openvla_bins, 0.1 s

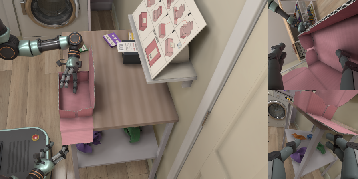R -344 254 1328, 37 -63 69, 89 3 -45, 60, tips 0 -39 145, 12 37 147, -12 38 146. L -306 -9 1405, -8 98 -17, 16 18 97, 121, tips 0 65 148, 12 -74 147, -12 -74 146. Base. Camera 1967, 10 -64 -76

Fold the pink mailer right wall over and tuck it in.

129 123 118 124 130 115 122 128 128 128 128 128 128 128 128 128 128 128 128 128 128 128 255 128 129 127 128 128 128 128 128 128 128 128 128
